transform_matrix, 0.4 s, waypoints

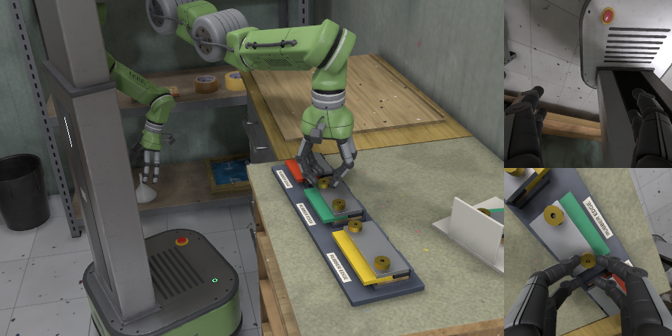R 154 -679 923, 0 0 -100, -62 78 0, 20, tips 19 -17 148, 18 19 147, -18 16 146, -18 -16 146. L 59 189 552, -42 0 -91, 0 -100 0, 126, tips 18 74 147, 18 -74 147, -18 -74 147, -18 74 147. Base. Camera -415 -1376 1465, 43 75 -50, 85 -53 -5
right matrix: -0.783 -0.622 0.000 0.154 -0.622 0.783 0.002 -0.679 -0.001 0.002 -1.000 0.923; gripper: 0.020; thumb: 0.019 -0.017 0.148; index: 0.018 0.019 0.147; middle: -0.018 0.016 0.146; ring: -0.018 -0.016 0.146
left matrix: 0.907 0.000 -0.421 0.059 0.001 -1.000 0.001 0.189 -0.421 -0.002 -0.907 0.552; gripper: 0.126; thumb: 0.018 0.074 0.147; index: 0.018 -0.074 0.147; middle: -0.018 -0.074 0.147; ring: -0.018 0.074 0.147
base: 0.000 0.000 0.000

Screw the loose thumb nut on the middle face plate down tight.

right matrix: -0.889 -0.457 0.001 0.155 -0.457 0.889 -0.004 -0.682 0.001 -0.004 -1.000 0.923; gripper: 0.002; thumb: 0.019 0.007 0.136; index: 0.018 -0.013 0.131; middle: -0.018 -0.013 0.131; ring: -0.018 0.013 0.131
left matrix: 0.907 0.000 -0.422 0.058 0.000 -1.000 0.000 0.188 -0.422 0.000 -0.907 0.553
